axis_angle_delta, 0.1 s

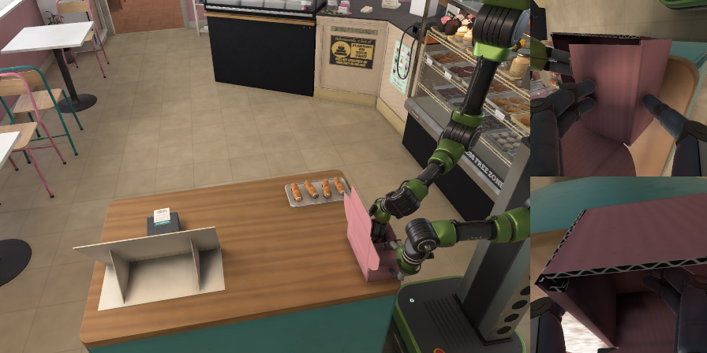R 454 -95 23, 35 -1 -94, 2 100 0, 55, tips 0 -36 145, 12 36 146, -12 35 146. L 449 88 87, 4 -67 -74, 6 74 -67, 55, tips 0 37 145, 12 -35 146, -12 -36 147. Base. Camera 943 877 1123, -9 -78 -62, -99 15 -4

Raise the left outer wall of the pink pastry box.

right position: -0.1 -0.1 -1.0; rotation: -0.99 0.14 -0.06 1.5; gripper: 6.5; thumb: 0.0 0.0 0.0; index: 0.0 2.0 0.2; middle: 0.0 0.0 0.0
left position: 0.1 -0.4 -0.9; rotation: 1.00 0.00 0.09 11.0; gripper: 5.4; thumb: 0.0 -0.1 0.0; index: 0.0 0.0 0.0; middle: 0.0 0.0 0.0
